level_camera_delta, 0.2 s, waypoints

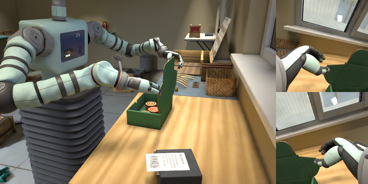R 52 273 752, 57 50 65, 76 0 -65, 26, tips 13 20 104, 18 58 105, 3 58 106. L 182 272 1091, -4 51 -86, -100 0 4, 26, tips 13 -20 105, 18 -59 105, 3 -59 105. Base. Camera 1279, -1 35 94, 100 2 0

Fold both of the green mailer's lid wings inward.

R515516523501500501501t499499500i500500501m500500500 L497516473500500500499t500500500i500500499m500500500 B501500500
